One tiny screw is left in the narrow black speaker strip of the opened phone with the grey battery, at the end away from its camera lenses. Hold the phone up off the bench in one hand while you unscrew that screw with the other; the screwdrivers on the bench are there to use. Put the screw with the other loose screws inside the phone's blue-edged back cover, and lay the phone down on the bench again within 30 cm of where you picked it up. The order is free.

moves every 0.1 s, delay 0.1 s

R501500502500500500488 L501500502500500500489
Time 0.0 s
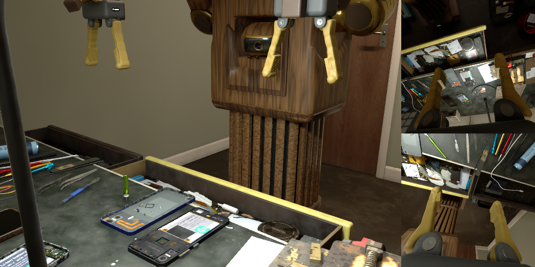C516 R452520451500600500425500566100e484430516 L543521402500600500575500434100e582417452

R502499500498500498500 L494502502500498500500
R504500499495500495479 L483507503500494500478
R506501497491500491500 L467515505500488501500
R507503495488500487486 L452522507500482501489
R509503493485500483500 L442527508500479501500
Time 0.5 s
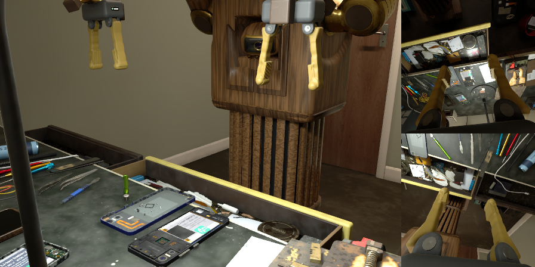C516 R453520450506600494425508566072e481430517 L536524403500600500580500440075e577418452

R510503492484500482486 L437529509500477502488
R510502492483500481500 L435530509500477502500
R510502492482500481486 L434530510500477502488
R510502492482500481500 L434531510500477502500e446554490
R510502493483500481486 L433531510500476502488e454557484
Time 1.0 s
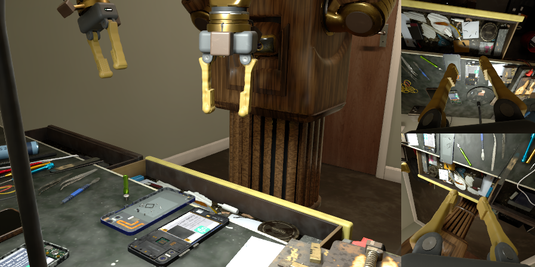C516 R457522446531591473432541560040e466433526 L511536405499600500595501468045e556430452

R509502494485500484500 L434530510500476503500e461560479
R507501495488500487500 L435530509500476503488e465565476
R505500497492500492500 L435530509500476503500e467572477
L436530509500476502497e468581481
R502499500498500498500 L444535509499478502500e469587485
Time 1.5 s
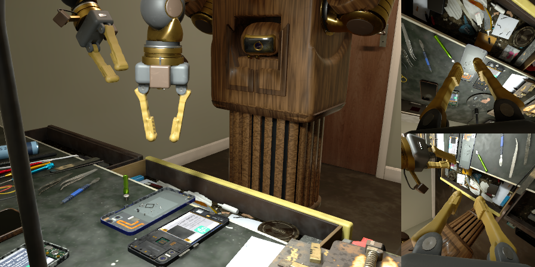C516 R459523444547578458442563551027e453442534 L483548408497600500600503501021e541449448

L456542508499482502500
R501499502 L472544507499487502500
L487540505
L497528503
L503515502
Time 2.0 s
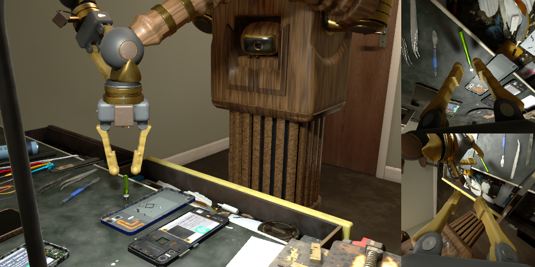C516 R459523444548577457442564550027e452443535 L467565410496600500598504521021e532474446

hold
hold
hold
hold
L504498503
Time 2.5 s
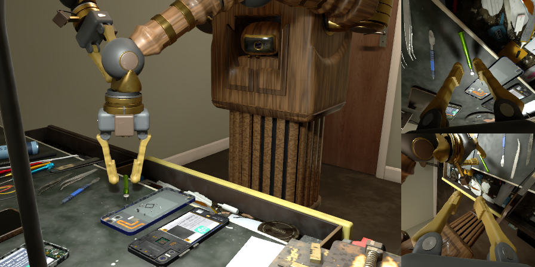C516 R459523444548577458442564550027e452443535 L467568410496600499598505522021e532477445

hold
R502499502
R503498503
hold
hold
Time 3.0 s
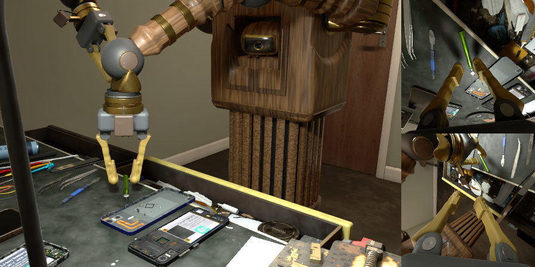C516 R459523444548577458442564550027e452443535 L467568410496600499598505522021e532477445

hold
hold
L506499503501500500500
L507501502501500499500
L508503501501501498500
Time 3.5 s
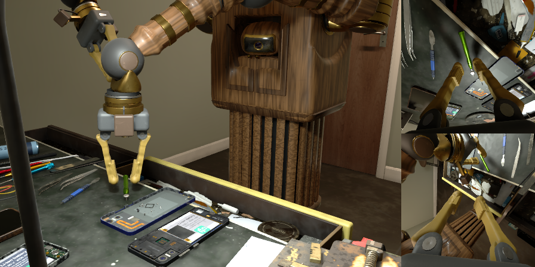C516 R460523444548577458442564550027e452442535 L467568410496600499598504522021e532478445

L508504501
L507505502
L507505503
L506506504
L506505504
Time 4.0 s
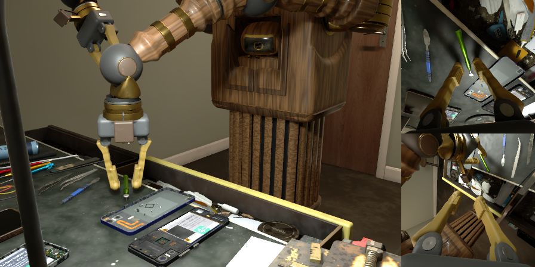C516 R460523444548577458442564550027e452442535 L468570409498600500598502521021e532481445

L506505504
L506505504
L506505504
L506505504
L506498504
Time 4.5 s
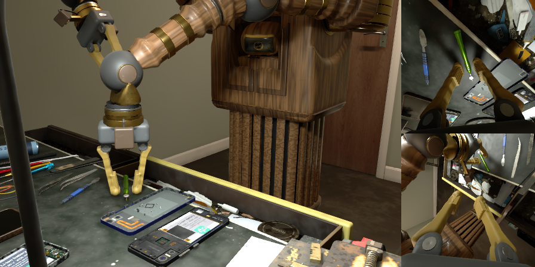C516 R460523444548577458442564550027e452442535 L468573409498600500598502521021e532484444

R501500501
hold
hold
hold
hold
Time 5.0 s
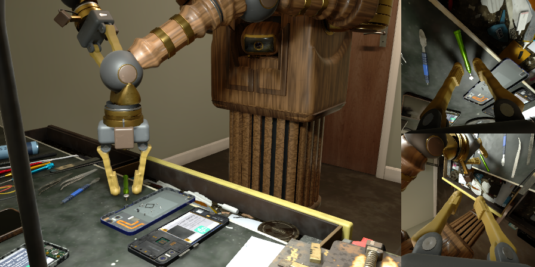C516 R460523444548577458442564550027e452442535 L468573409498600500598502521021e531484444

L506499504
L506501504
hold
L507501504500500500487
hold
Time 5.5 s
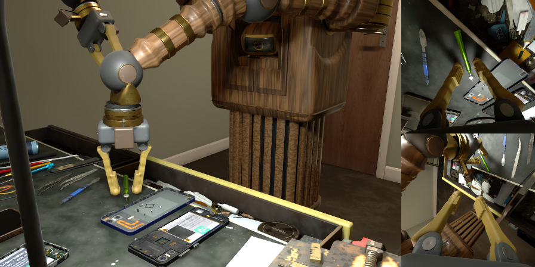C516 R460523444548577458442564550027e452442535 L468573409498600500598502521021e531484444

hold
L506500505
L506500505
hold
hold
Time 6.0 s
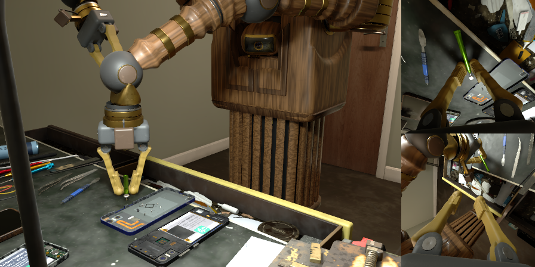C516 R460523444548577458442564550027e452442535 L468573409498600500598502521009e531484444

hold
L506494505
L506486505
L506472506501499501500
L506461507504497503500
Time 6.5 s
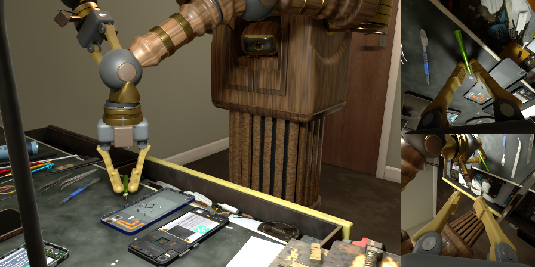C516 R460523444548577458442564551027e452442535 L468571409498600500598502521008e531483445

L507463511508493505500
L509474516513490507500
L509483520516488509500
L507487518515489509500
hold
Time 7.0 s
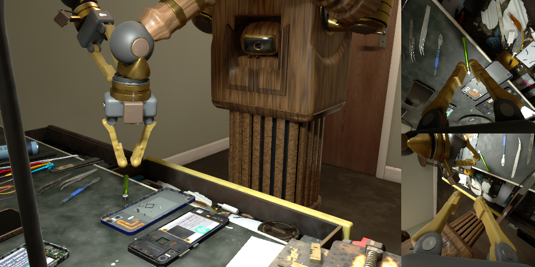C516 R460523444548577458442564550027e452442535 L469560413488598513594507533007e536469442

hold
L503498504502499501500
hold
hold
R502499502 L502502500497502499506
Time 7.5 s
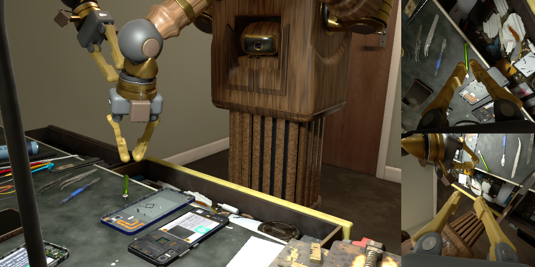C516 R460523444548577458442564550027e452442535 L469559415484597518592508537007e538466439

L501506497495505497512
L501511494491508494500
L501514492489510493503
L501516492488511492500
L501516493488511492500
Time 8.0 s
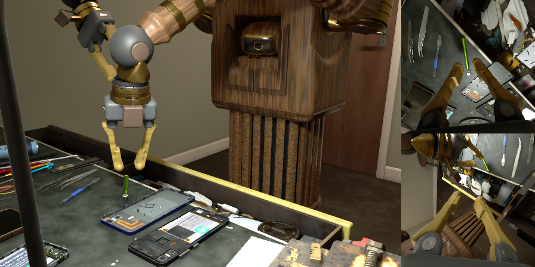C516 R460523444548577458442564551027e452442535 L469563412492599510596505528021e535471442

L502516495490508494500
L504516499493506496500
L506515502
L507514503
L507512504
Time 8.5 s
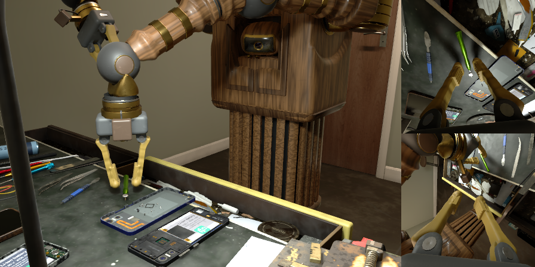C516 R460523444548577458442564550027e452442535 L468570409500600501598500519021e531482445

L507510505500500500500
L508505505
L508502505
hold
hold
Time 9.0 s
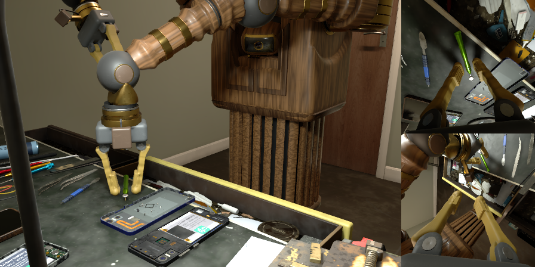C516 R460523444548577458442564550027e452442535 L467573409500600500598500519021e531487445

L508501505500500500490
L508501505500500500490
L509501505500500500490
L510500505500500500497
hold
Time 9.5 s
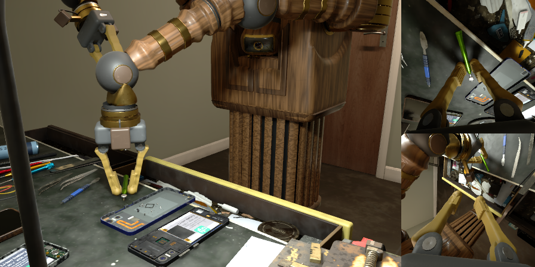C516 R460523444548577458442564550027e452442535 L467573409500600500598500519011e531487445

hold
hold
hold
hold
hold
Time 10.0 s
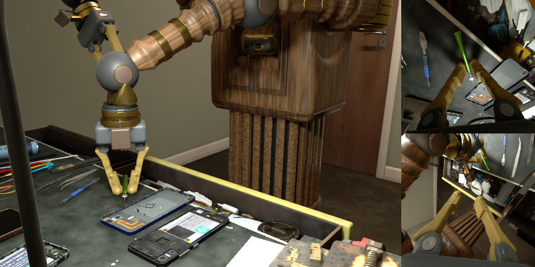C516 R460523444548577458442564550027e452442535 L467573409500600500598500519009e531487445

hold
hold
L509494505
L509486505
L508471506502499502500
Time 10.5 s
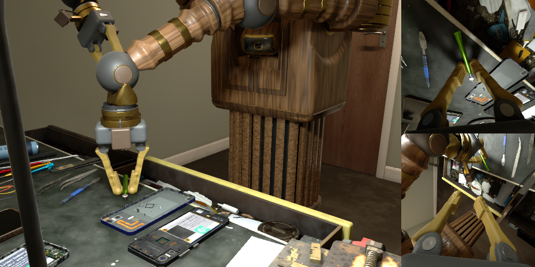C516 R460523444548577458442564550027e452442535 L467573409500600500598500519009e531487445

L507460508504497503500
L508462512508493506500
L510473516513489507500
L510483520517487509500
L509486520518486510500
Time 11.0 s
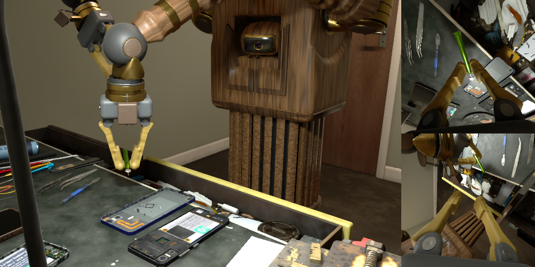C516 R460523444548577458442564550027e452442535 L469561412493599509596504527009e534472444

L507486520518486510500
L507486520518486510500
L507486520518486510500
L507486519518486510500
L507486518518485510500
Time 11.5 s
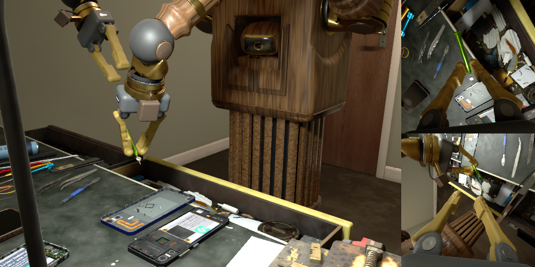C516 R460523444548577458442564550027e452442535 L471556420475592530588508547009e542463436

L507486518519485510500
L506486518519486510500
R502501500 L507486518518486510500
R506509495 L506486518518486510500
R511517490 L506486517517487510500
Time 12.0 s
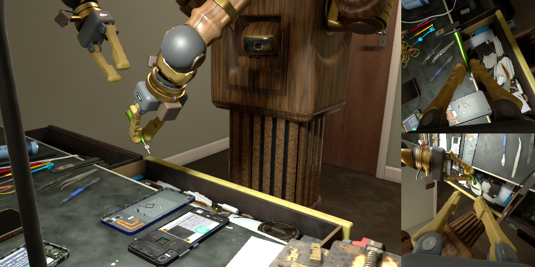C516 R460523444548577458442564550027e452442535 L473551426456578544575506566009e554459426

R514522487 L506489514514489508500
R514522486 L505491510511492506500
R510515491 L504494507507495504500
R506508496
hold
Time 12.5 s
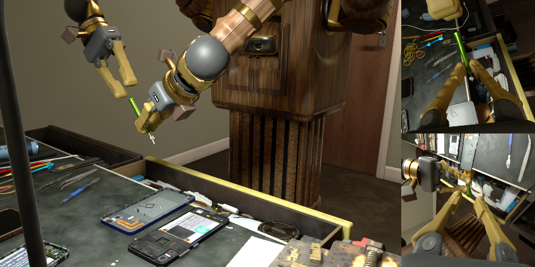C516 R464531439548577458442564551027e452447529 L474547431443565550566501575009e564461418

hold
hold
hold
hold
hold
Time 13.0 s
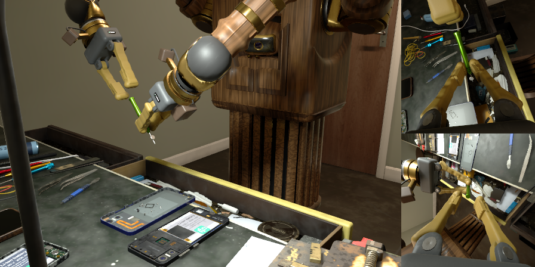C516 R465531439548577458442564550027e452447528 L474547431442564550566501575009e565461417

L502499502
hold
L502499502
L502499502
R501499501
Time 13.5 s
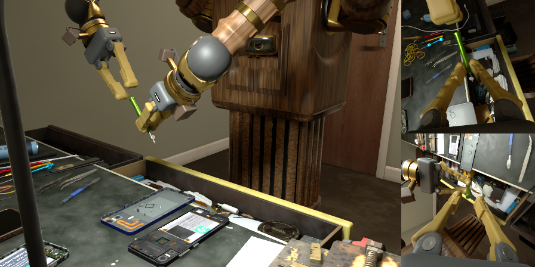C516 R465531439548577458442564550027e452447528 L474547431442564550566501575009e565461417

hold
hold
R506506498
R511514494500500500497
R516520491
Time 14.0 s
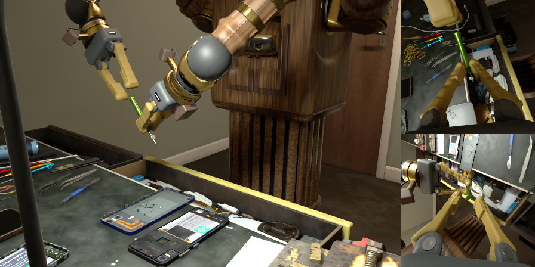C516 R465532438548577458442564550027e452447528 L474547431442564550566501575009e565461417

R518523489
R517522489
R515520491
R511513494
hold
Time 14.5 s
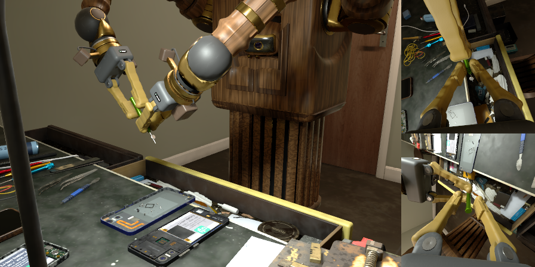C516 R471541433548577458442564551024e453453521 L474547431442564550566501575009e565461417

hold
R502500501500501500475
hold
R501499502
hold
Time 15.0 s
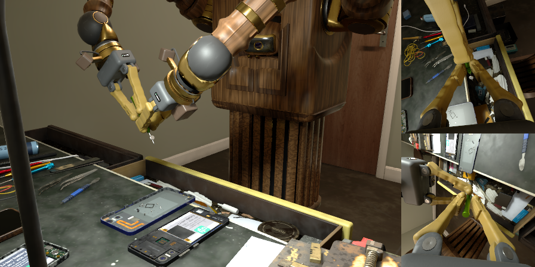C516 R472542433548577458443564551009e453454520 L474547431442564550566501575009e565461417

hold
hold
hold
hold
hold
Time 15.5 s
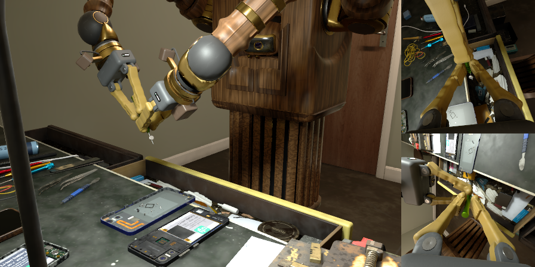C516 R472542433548577458443564551008e453454520 L474547431442564550566501575009e565461417

hold
hold
R500498502
hold
hold
L502500501500500500524
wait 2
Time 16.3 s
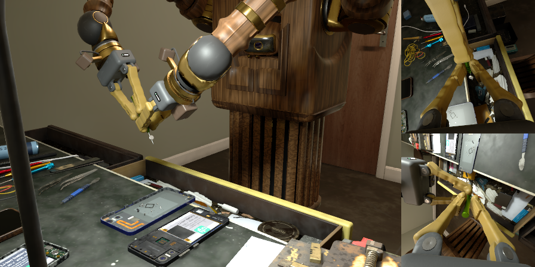C516 R472542433548577458443564551008e453454520 L474547431442564550566501575009e565461417

hold
hold
hold
L505495498
L512487492
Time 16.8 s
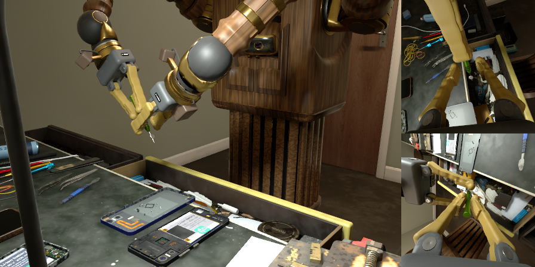C516 R472542433548577457443564551008e453453520 L474547431442564550566500575033e565461417

L519481483500496500500
L525479475500491502500
R501497500500500502500 L524485472499485503500
R500493499502501505500 L520494472499481504500
R499487497504502509500 L515501475500478505503
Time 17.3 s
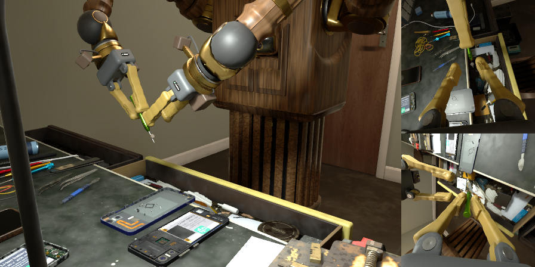C516 R472542433548577458442564551008e454453520 L482541423436563543557502582033e575456415

R498482495506504514500 L513505476500476505500
R497477494507505517500 L512507477500475505509
R496475493508506519500 L512508477500475505500
R495473493509506520500 L512508477499475505507
R495472492509506521500 L513509477499475505500
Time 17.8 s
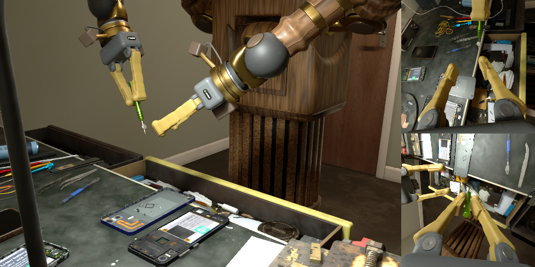C516 R470534430529588463434546559008e467442515 L486543413421558519527505596048e591463408

R495472492509506521500 L513508477499475506508
R496473493508506520500 L514508477500474506500
R497476494507505517500 L514508476500474506508e521557498
R498481496505504513500 L514507475499474506500e513548501
R498486498504502509500e511513484 L513506475499474506508e506541503
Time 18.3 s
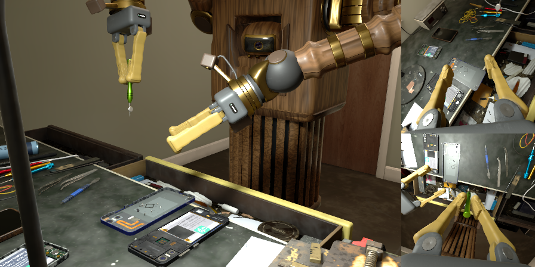C516 R468524427501596472430521569008e490433509 L491547403415552489491507599067e609487403

R499493500502501505500e499514487 L513506475499474506500e501538503
L513506476499475506506
L513507476499475506500
L513507477499475506500
L513507478499475506500
